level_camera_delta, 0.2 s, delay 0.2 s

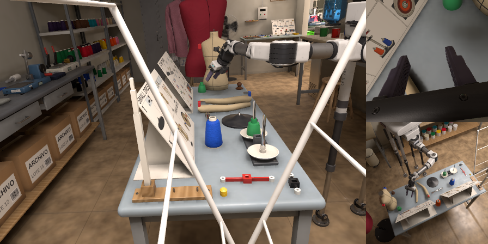R 134 339 1436, -42 76 49, 76 0 65, 52. Base. Camera 467, -3 38 92, 100 8 0

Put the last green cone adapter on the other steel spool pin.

R474510602502530502500 B500500500
